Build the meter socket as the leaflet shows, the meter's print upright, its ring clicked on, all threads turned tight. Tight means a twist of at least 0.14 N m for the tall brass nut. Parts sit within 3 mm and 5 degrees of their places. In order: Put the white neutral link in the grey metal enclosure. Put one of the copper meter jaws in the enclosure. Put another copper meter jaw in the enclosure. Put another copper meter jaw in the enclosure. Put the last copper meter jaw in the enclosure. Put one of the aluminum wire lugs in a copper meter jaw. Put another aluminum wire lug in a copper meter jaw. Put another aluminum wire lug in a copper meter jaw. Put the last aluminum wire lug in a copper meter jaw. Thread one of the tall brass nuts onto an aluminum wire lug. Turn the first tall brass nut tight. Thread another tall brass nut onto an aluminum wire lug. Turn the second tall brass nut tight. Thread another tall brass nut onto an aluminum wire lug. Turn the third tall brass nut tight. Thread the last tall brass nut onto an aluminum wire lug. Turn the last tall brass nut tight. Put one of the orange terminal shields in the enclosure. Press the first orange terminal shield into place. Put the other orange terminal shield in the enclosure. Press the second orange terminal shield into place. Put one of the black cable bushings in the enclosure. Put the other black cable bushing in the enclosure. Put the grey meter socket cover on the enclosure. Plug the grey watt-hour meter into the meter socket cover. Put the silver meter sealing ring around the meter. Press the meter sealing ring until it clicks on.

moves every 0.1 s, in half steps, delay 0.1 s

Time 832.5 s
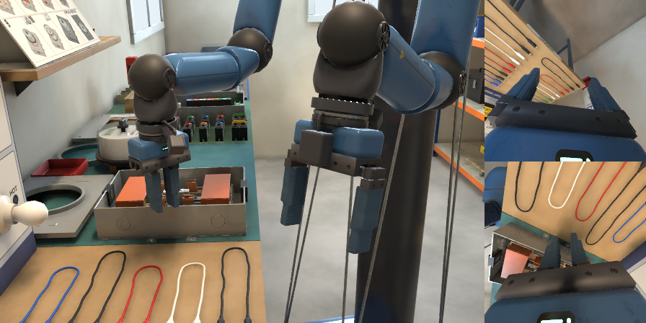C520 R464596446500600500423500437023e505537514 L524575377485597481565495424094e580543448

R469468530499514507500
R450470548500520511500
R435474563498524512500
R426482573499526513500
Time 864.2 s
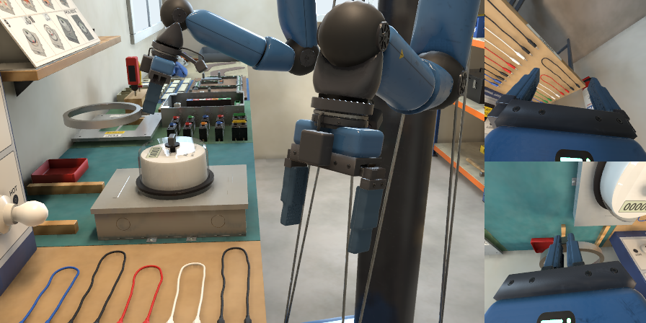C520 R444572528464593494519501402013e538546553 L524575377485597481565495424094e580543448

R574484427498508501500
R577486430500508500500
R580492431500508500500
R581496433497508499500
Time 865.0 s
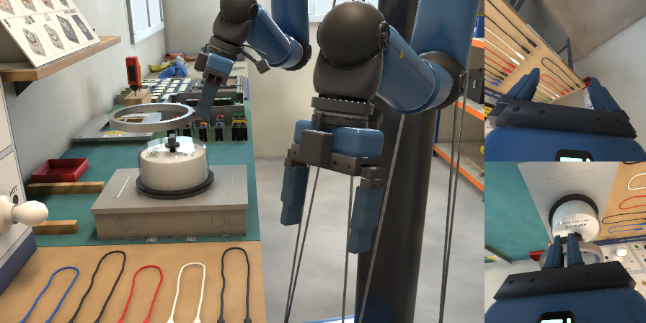C520 R480568496462593499505500400013e532545564 L524575377485597481565495424094e580543448

R534540478
R515536490500502500500
R505524496
R502512499
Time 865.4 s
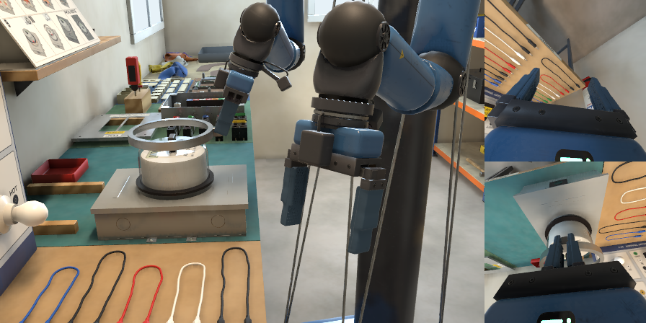C520 R489576491463593500500500400013e529545565 L524575377485597481565495424094e580543448

hold
R500502500
hold
hold
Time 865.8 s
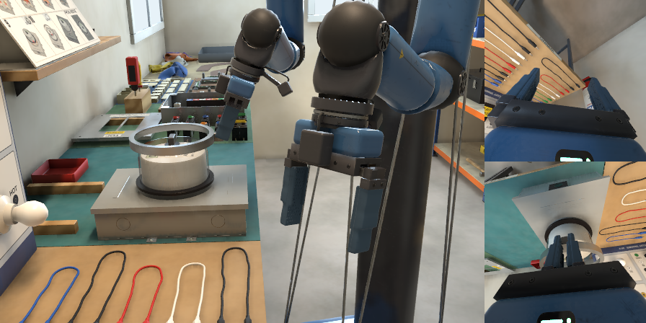C520 R489578490463593500500500400013e529545565 L524575377485597481565495424094e580543448

hold
R498502501
R498506501
R498518501
R500530500
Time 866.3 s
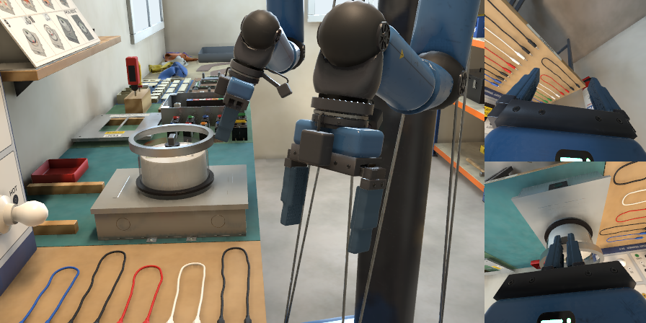C520 R489579490463593500500500400013e529545565 L524575377485597481565495424094e580543448

R500542500
R500550500498500501500
R500554500
R502554499
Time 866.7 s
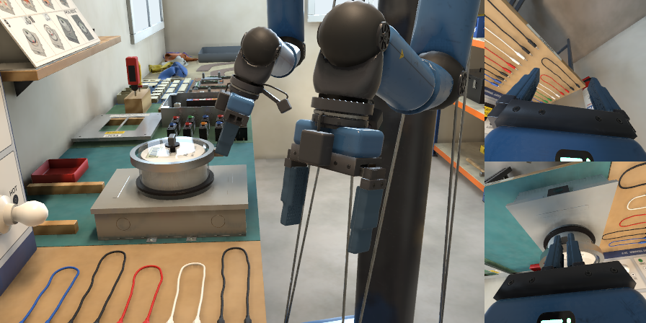C520 R488586490463593500500500400013e530545567 L524575377485597481565495424094e580543448

R502550499
R501544502
R501532502
R500520500
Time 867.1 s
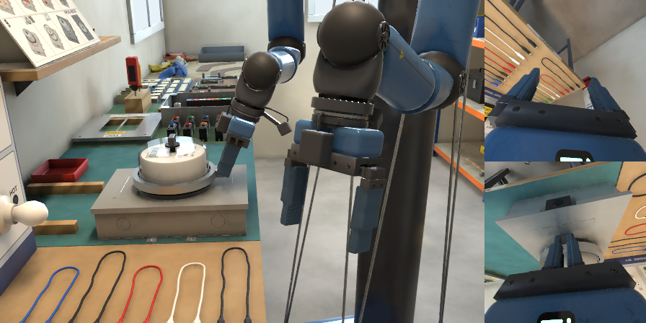C520 R489598490462593500500500400013e530544568 L524575377485597481565495424094e580543448

R500508500
hold
hold
R500502500501500497517
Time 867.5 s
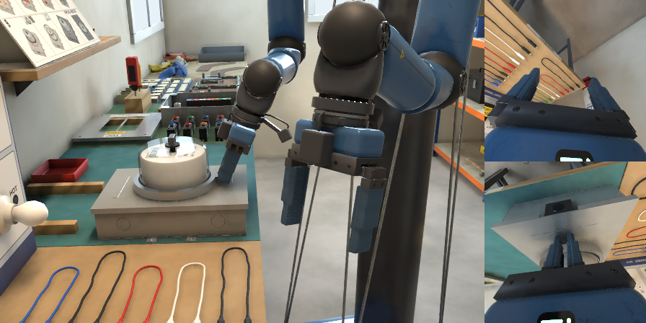C520 R489602490462592500500500400013e530544568 L524575377485597481565495424094e580543448

hold
hold
R501502502500500500500
R500502500
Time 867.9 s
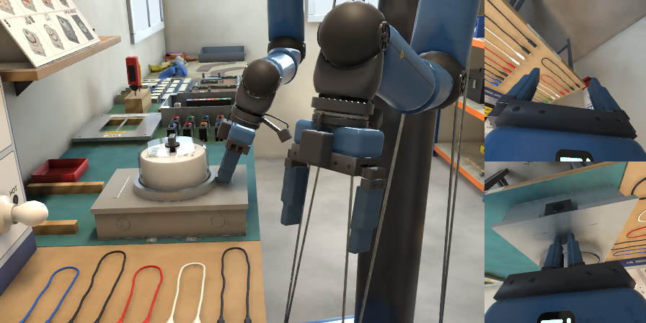C520 R489602490462593500500500400013e530544568 L524575377485597481565495424094e580543448

R500500500
hold
hold
R500482500 L497490508502500499500
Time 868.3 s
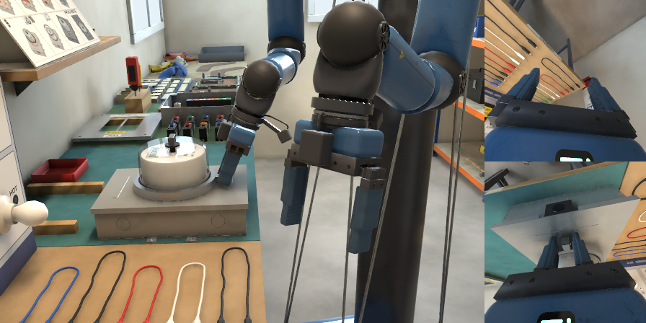C520 R489602490462593500500500400030e530544568 L524575377485597481565495424094e580543448

R501464502 L490482519504502499460
R503448512 L481486538504504499460
R504440526500500500470 L469498558506504498460
R505438545 L460510577508504499500
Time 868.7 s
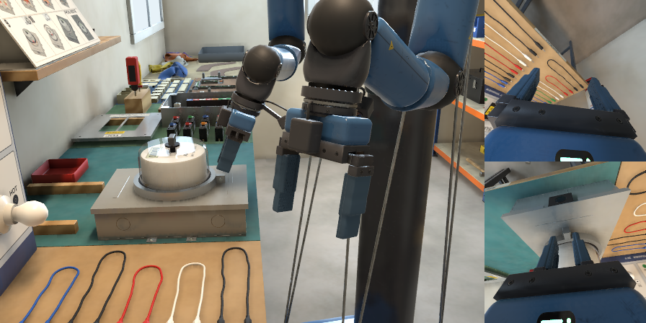C520 R489593492462593500500500400030e530544569 L520572383486598483563496423094e579543448

R507442560 L452518590508506499460
R499454561501498497500 L450524596510506498460
R484470556502494495500 L452524595510504498460
R463488552501490491500 L453524592510504498460
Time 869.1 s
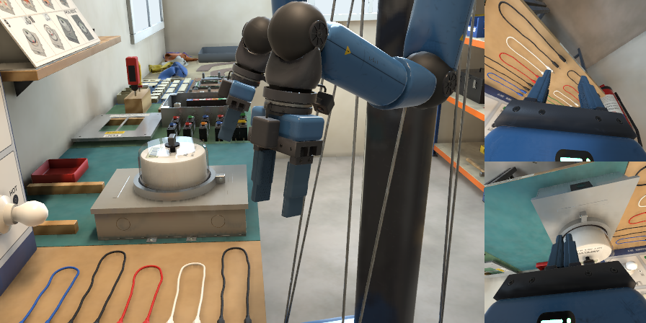C520 R489582504464593499502500400000e534541579 L510577403487599490561500420054e578544453

R445500546501484487500 L452526589510506498460
R435508537503482486500 L454524583508506499465
R430514530500482485500 L456522578508504499500
R427522527500480483500 L455522581508504499500
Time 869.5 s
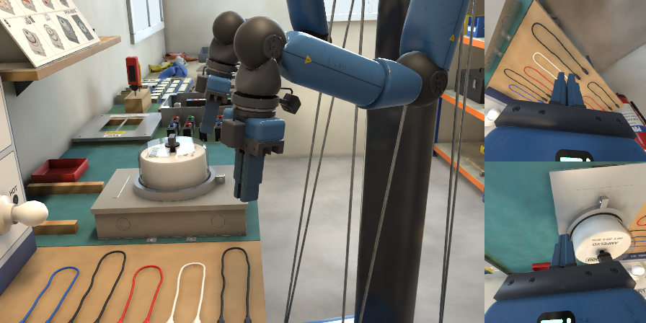C520 R477582514474596496514499401000e547540574 L500582423488599497558504418000e577544457

R419526524499476481500 L452524589508506499500
R419526518499474481500 L449526594511506500500
R426524510497474482500 L448526595511506500500
R442520500495476483500 L449526594510506498500
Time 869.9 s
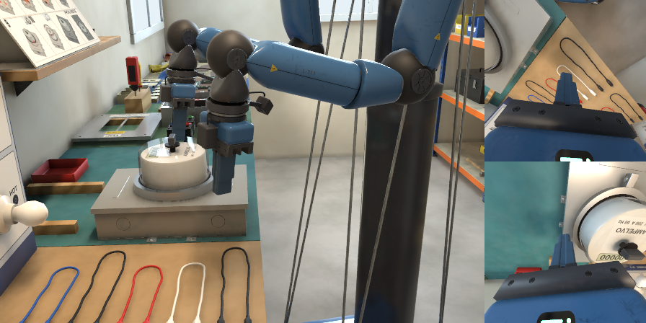C520 R460588518490599491531494405000e540545556 L489588442489599504555509417000e572543460

R458514487496478484500 L451526593511506500500
R476514473497480486500 L455524587511504500500
R491518463495482487500 L460522577509504501500
R497522465496486491500 L468520560506504500500
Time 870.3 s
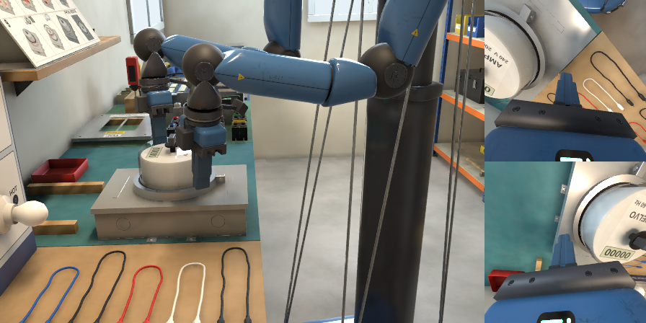C520 R452592514504599486545486412000e525546549 L479594463491599511551514415000e564541463

R497526477498492494500 L478516541506504500500
R500526489 L486512523
R501520497 L495514509
R503514501 L498514501
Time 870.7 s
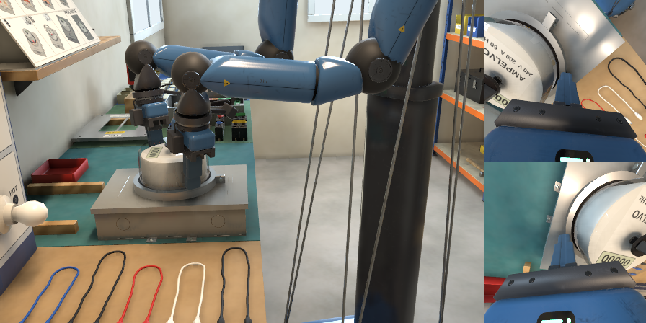C520 R451598510509598485549483415000e520546547 L474598471492599515550517415000e559539465

R501510502 L502510499
R500506500 L502506499
R500504500
hold
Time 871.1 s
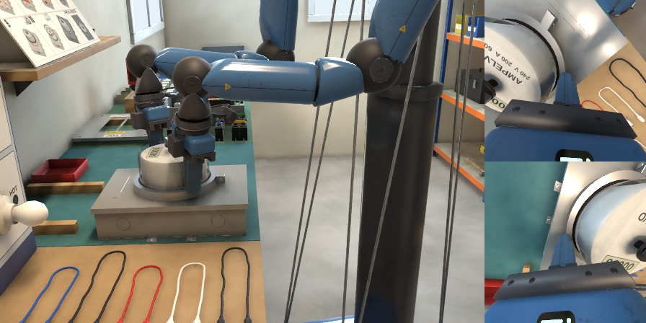C520 R451599510508599485549483415000e521546547 L474599471491599515549517415000e559539465

hold
R500508500 L500508500
R500514500 L500512500
R501518497 L500518500
R501522497502500499500 L500522500
L498522501
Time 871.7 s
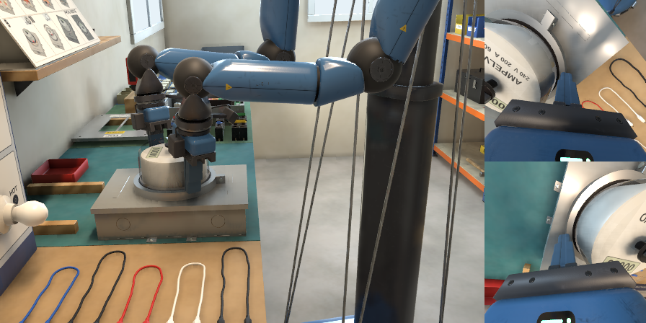C520 R451600510508598485549483415000e521546547 L474599471491598515549517415000e559539465

L498520501
R499516498 L498516501
R500510500 L500510500
R500506500 L500506500
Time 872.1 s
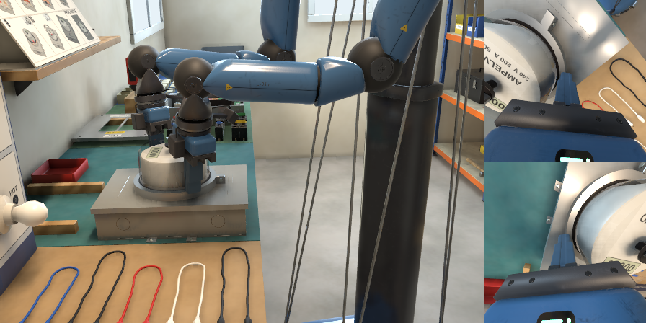C520 R451600510508599485549483415000e520546547 L474600471490598515549517415000e559539465

R500504500 L500504500
hold
R499504498500500500500
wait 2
R500488500 L499486498
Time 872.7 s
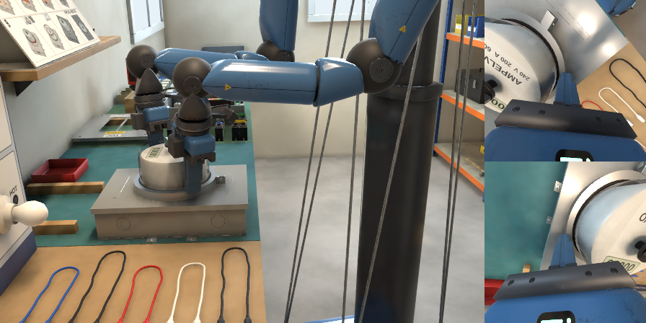C520 R451600510509599485549483415000e521546547 L474600471491599515550517415000e559539465

R500466500 L499464498
R498442505501500502500 L501440493499500498500
R496430512501500504540 L507426484497500499540
R495430524503500507540 L514420466495500498540
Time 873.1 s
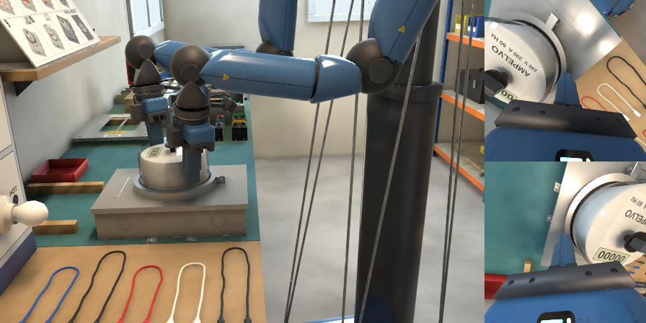C520 R451593511508599485550483415000e520546547 L474592470492599514550517415000e559539465

R492440538506500510540 L520424449494500496540
R489460554510502513540 L526442431496500495540
R485478569510502515540 L531462416496502495540
R487498585510500509540 L535484406494500496540
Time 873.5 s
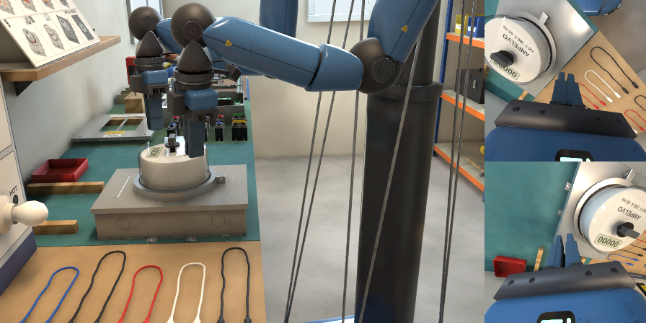C520 R449580519500599490550491414016e521546548 L478576459494599511550513414012e559539462

R493514595511500500529 L538498403492500497534
R497522598511500496500 L538508403492500497500
R498528598510500492500 L537516405494500496500
R497528588 L538526407493500494500
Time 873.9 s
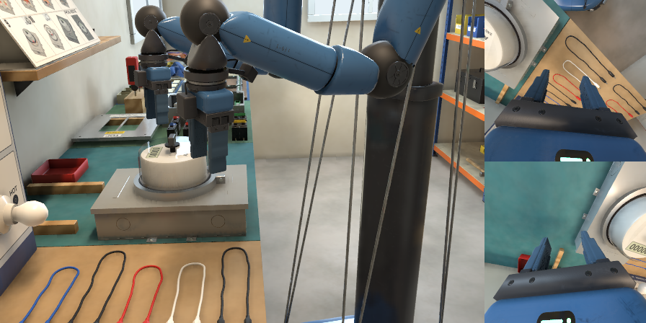C520 R447581536497600496550498413060e524546549 L485574440496600507550508414060e562540456

R494522571504500499500 L535532410493500494500
R495518552 L531538423492500497500
R496518532 L525540438
R498510516 L517536461496500500500
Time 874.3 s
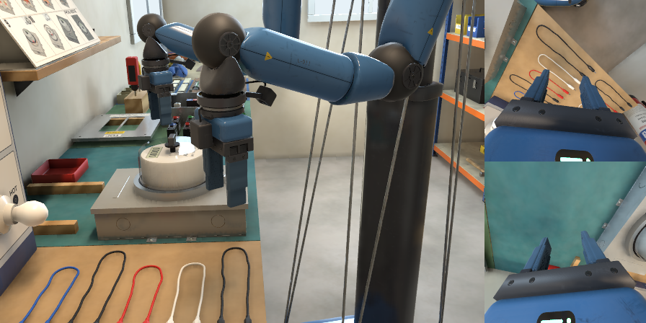C520 R446586555500600499550499413060e524546549 L494581418499600502550502413060e565540452

L508528482
L502516495
hold
L500500500
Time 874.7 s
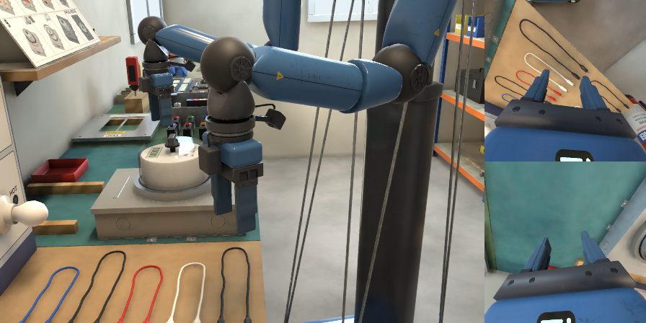C520 R446588557500600500550500413060e523546549 L496588413500600500550501413060e566540451

hold
hold
hold
hold
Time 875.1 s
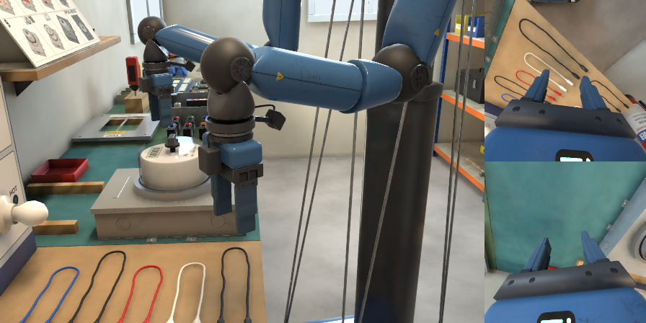C520 R446588557500600500550500413060e524546549 L496588413500600500550500413060e566540451

hold
hold
hold
hold
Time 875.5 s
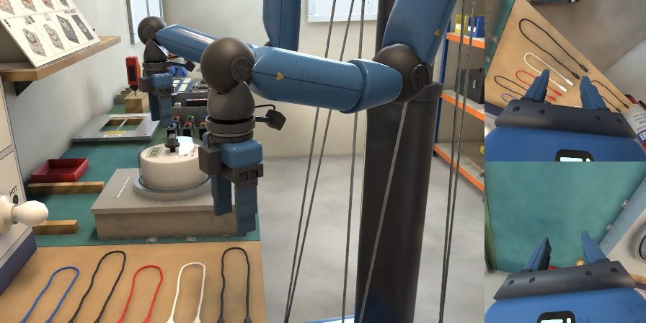C520 R446588557500600500550500413060e524546549 L496588413499600500550500413060e566540451

done
